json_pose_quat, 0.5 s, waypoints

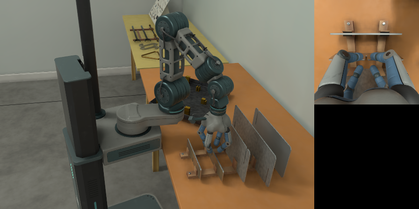R 300 -256 89, 0 0 -100, 87 50 0, 35, tips 0 -27 158, 28 0 158, 0 28 158, -28 0 158. Base. Camera -308 -1031 850, 36 78 -51, 91 -42 1
{"arm": {"position": [0.300, -0.256, 0.089], "rotation": [0.000, 0.500, 0.866, 0.001], "gripper": 0.035, "thumb": [0.000, -0.027, 0.158], "index": [0.028, 0.000, 0.158], "middle": [0.000, 0.028, 0.158], "ring": [-0.028, 0.000, 0.158]}, "base": [0.000, 0.000, 0.000]}

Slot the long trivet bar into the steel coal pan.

{"arm": {"position": [0.301, -0.257, 0.057], "gripper": 0.016, "thumb": [0.000, -0.016, 0.158], "index": [0.017, 0.000, 0.158], "middle": [0.000, 0.017, 0.158], "ring": [-0.017, 0.000, 0.158]}}
